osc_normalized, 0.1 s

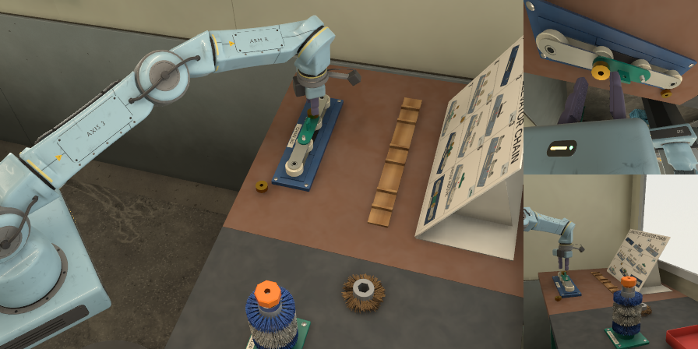R 774 57 89, 0 0 -100, -31 -95 0, 34. Base. Camera 245 -832 1056, 26 61 -75, 87 -49 -10

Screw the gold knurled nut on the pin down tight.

[0.021, 0.002, 0.001, -0.001, -0.001, 0.336, 0.04, 0.000, 0.000, 0.000]
